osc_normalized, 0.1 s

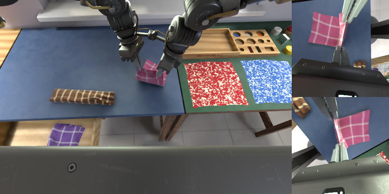R 482 -57 883, 4 26 -96, 93 -35 -5, 4. L 514 29 883, -15 -22 -96, -93 36 6, 4. Base. Head 0 62. Camera 115 -1 1357, 47 0 -88, 0 -100 0

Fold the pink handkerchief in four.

[0.048, -0.018, -0.034, 0.005, 0.020, -0.015, 0.89, 0.053, -0.015, -0.037, 0.010, 0.020, -0.016, 0.89, 0.000, 0.000, 0.000, 0.000, 0.000]
